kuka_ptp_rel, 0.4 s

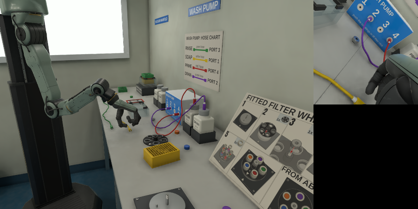R joints -28 8 113 19 -85 -39, 504 309 20, 16 -2 -99, 36 93 4, 11, tips 22 35 129, 23 78 131, 8 53 89, -14 49 80. Torso joints 685. Base. Camera 1403 -246 458, -74 61 -29, 64 77 -1

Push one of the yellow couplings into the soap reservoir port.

PTP_REL {A1 -0.17, A2 -1.22, A3 -2.08, A4 0.03, A5 3.18, A6 -0.92}
GRIP(11.5)
